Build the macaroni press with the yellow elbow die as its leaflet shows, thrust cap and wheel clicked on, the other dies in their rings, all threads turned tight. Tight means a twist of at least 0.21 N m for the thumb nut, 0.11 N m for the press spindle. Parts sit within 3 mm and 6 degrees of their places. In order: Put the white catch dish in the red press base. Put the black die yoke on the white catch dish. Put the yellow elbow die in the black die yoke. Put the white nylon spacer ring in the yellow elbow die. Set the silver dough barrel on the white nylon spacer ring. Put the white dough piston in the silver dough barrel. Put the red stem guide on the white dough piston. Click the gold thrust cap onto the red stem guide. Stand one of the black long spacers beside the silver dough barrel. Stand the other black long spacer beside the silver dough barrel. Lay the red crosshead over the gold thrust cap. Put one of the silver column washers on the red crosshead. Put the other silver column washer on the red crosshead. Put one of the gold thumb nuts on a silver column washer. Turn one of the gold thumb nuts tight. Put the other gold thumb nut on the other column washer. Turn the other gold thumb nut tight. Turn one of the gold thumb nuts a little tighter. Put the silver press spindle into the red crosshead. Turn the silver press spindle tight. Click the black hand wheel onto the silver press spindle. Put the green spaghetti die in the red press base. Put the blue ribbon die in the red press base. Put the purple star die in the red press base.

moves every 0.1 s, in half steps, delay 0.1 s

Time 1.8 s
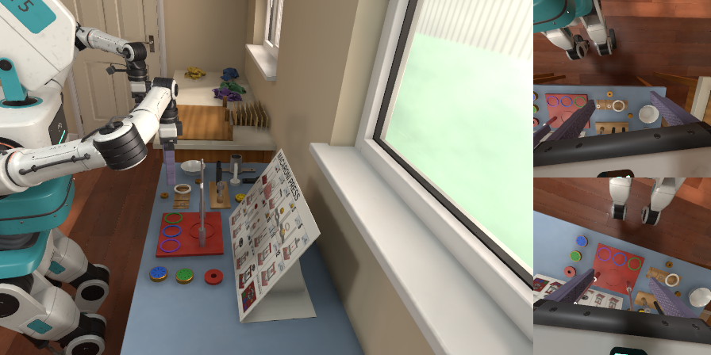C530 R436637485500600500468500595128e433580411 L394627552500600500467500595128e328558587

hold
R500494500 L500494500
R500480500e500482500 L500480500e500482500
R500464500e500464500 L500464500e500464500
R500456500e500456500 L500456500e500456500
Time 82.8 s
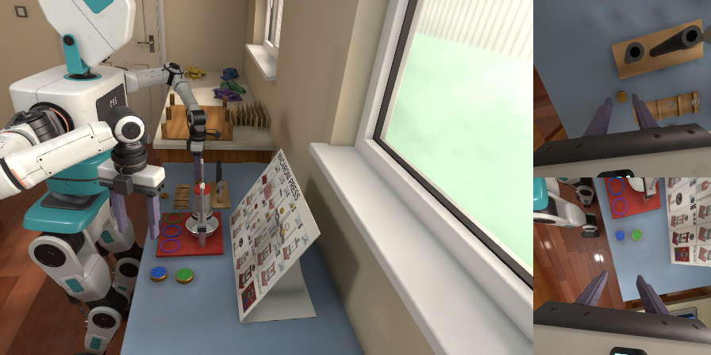C530 R439633406500600500598500481068e379589367 L443690573500600500507500400046e405596632

L498538501
L501530502500500500460
L500516500500500500460
L500506500500500500460
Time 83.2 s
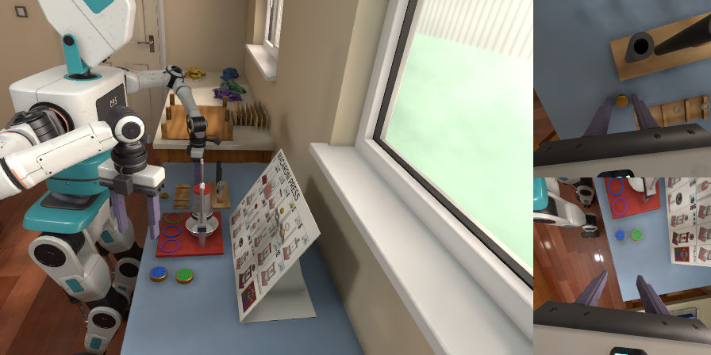C530 R439633406500600500598500481068e379589367 L443697573500600500507500400046e406599631

L500500500
hold
L500500500500500500469
hold
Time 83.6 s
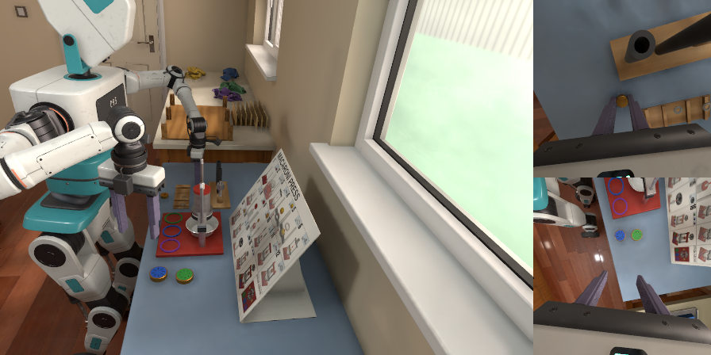C530 R439633406500600500598500481068e379589367 L443697573500600500507500400026e406599631

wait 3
L497480497
L494460487
L485448460
L474442433500498500500e536480478
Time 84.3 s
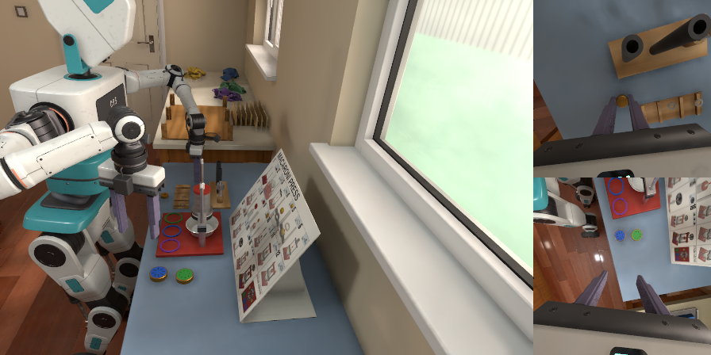C530 R439633406500600500598500481068e379589367 L441689569500600500507500400026e406597630

L471442412e556480464
L474444404498498501500e567480452
L479444400498496501500
L486442399
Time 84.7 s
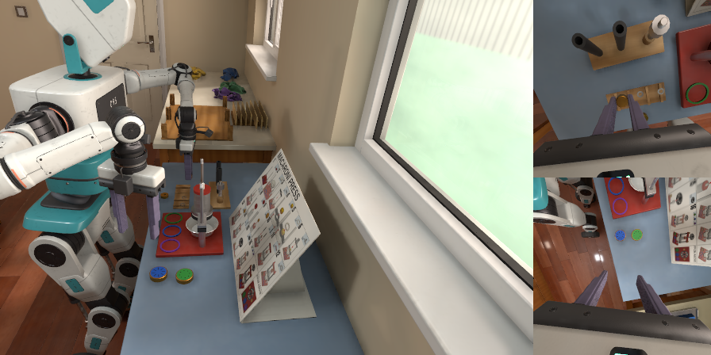C530 R439633406500600500598500481068e379589367 L436677548500600500509500400026e420592620

L494442400500496500500
L504440400
L513440400498496501500
L520440402498496501500e545466410
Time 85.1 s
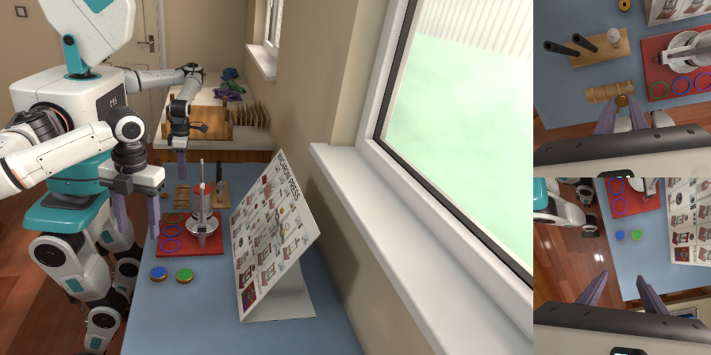C530 R439633406500600500598500481068e379589367 L436663526500600500512500401026e435587601

L528440406498496501500e535462411
L536440407
L545442410499498498500
L551444412499496498500
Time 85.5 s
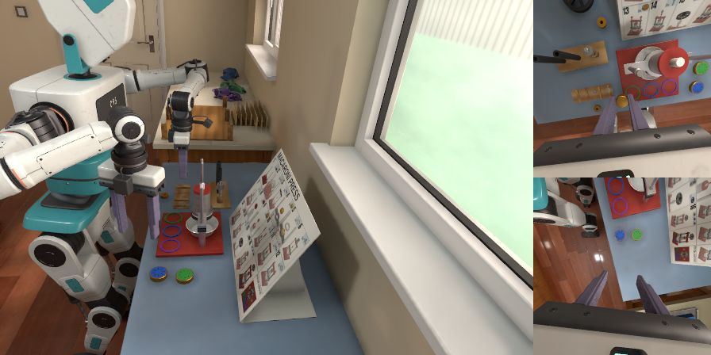C530 R439633406500600500598500481068e379589367 L444650506499600501514501401026e442579581

L558448417
L559456424499498498500
L549472443
L534488463
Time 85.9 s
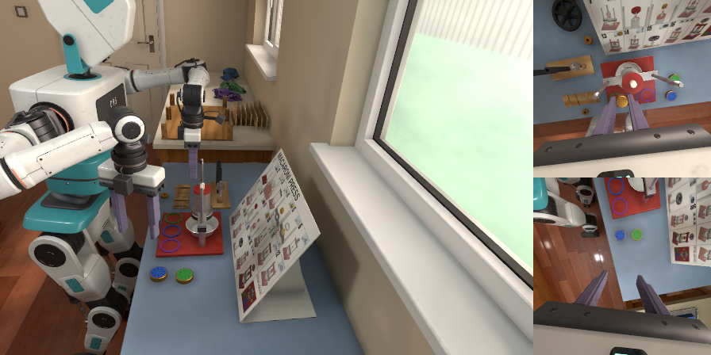C530 R439633406500600500598500481068e379589367 L456641490499600501516501401026e443576563

L520498483
hold
hold
hold
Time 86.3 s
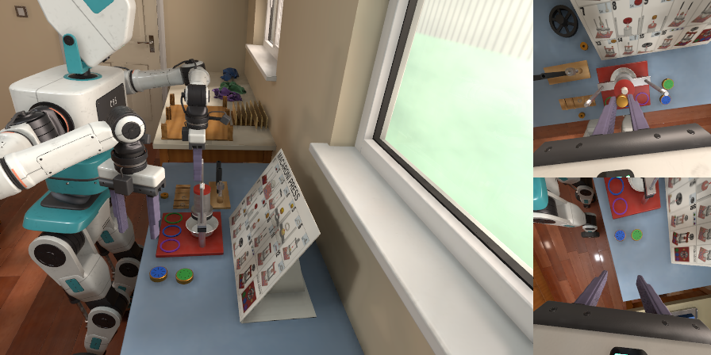C530 R439633406500600500598500481068e379589367 L458641488500600500516500401026e443576561

L510506494
L521512490
L519514492
L512512495
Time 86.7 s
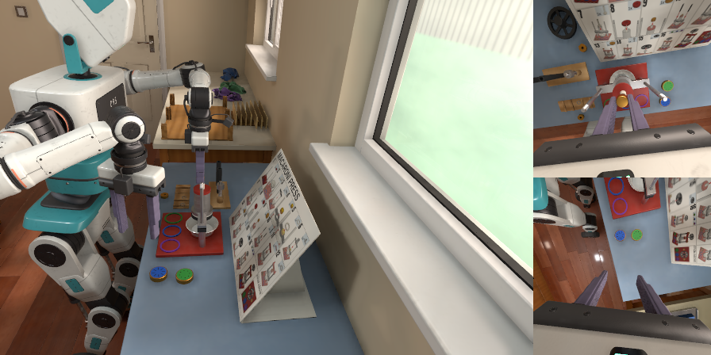C530 R439633406500600500598500481068e379589367 L461643486499600500516500401026e443577559

L504512499
L502512499
L500514500
L500514500
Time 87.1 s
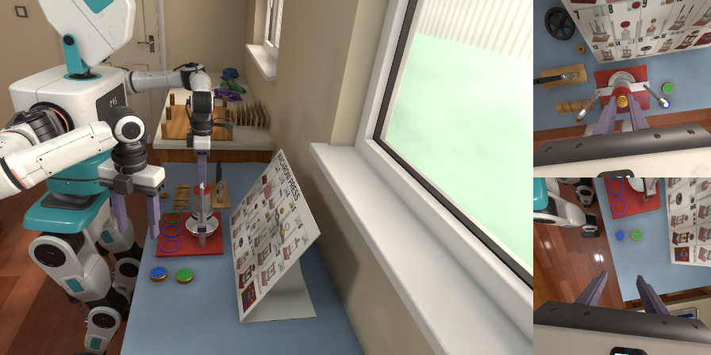C530 R439633406500600500598500481068e379589367 L462646486500600500516500401026e443579559

hold
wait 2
L500510500
L500514500
L498518501
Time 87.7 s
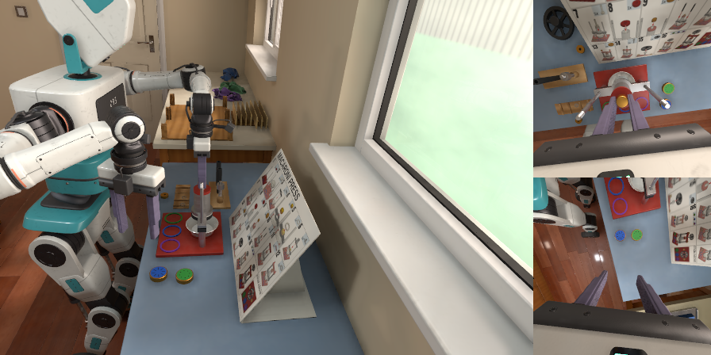C530 R439633406500600500598500481068e379589367 L462646486500600500516500401026e443579559

L500520500
L500522500
L500520500
L500512500
L498504501
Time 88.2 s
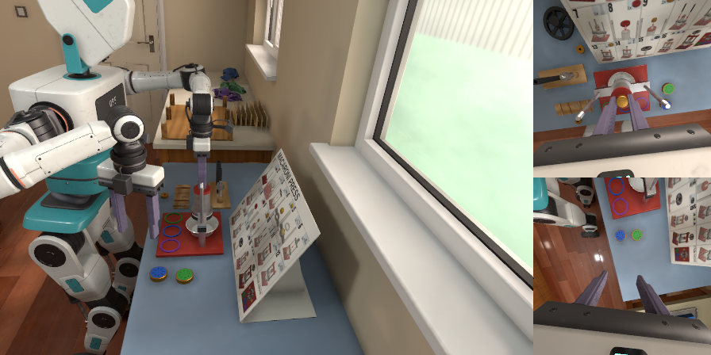C530 R439633406500600500598500481068e379589367 L462646486500600500516500401026e443579559

L498502501
hold
hold
hold
L500502500501500502514
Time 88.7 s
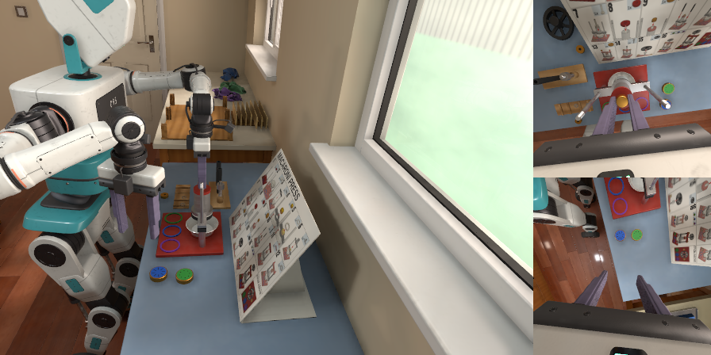C530 R439633406500600500598500481068e379589367 L462646486500600500516500401026e443579559

hold
hold
hold
hold
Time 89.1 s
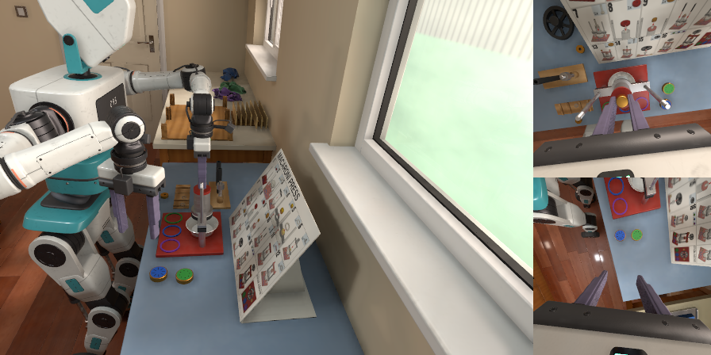C530 R439633406500600500598500481068e379589367 L462646486500600500516500401032e443579559

hold
hold
hold
L498480501
L500458506
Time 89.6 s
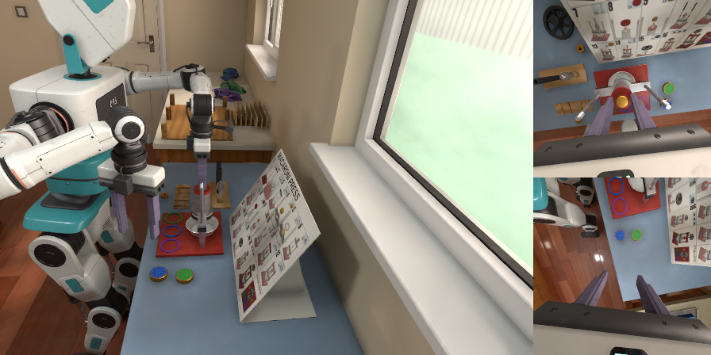C530 R439633406500600500598500481068e379589367 L462646486500600500516500401040e443578559

L502432524500496500500
L503420544500492500500
L503432566500488500500
L503456581500482500500
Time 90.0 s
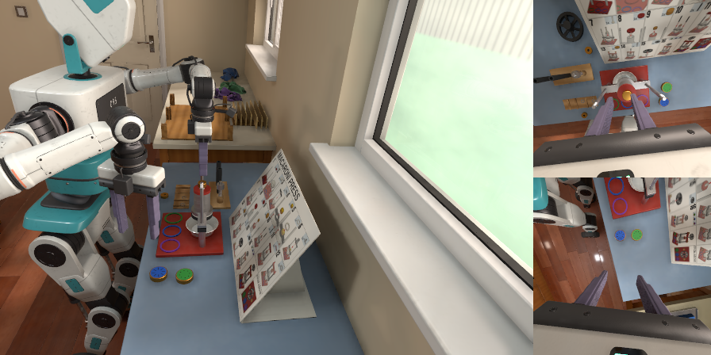C530 R439633406500600500598500481068e379589367 L462631493500600500520500402040e441571567

L507480601500476500500
L507500614501470502500
L506530615501468502500
L503556610501470502497
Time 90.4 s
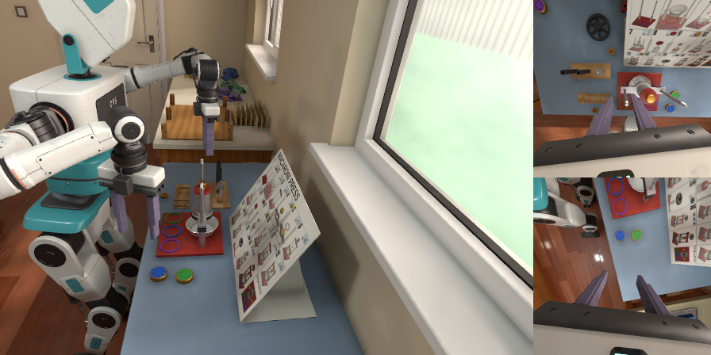C530 R439633406500600500598500481068e379589367 L464628515501600500539499408040e437572589

L503570610501470502497
L506572613501468502497
L507574614501468502500
L506574613500470500500
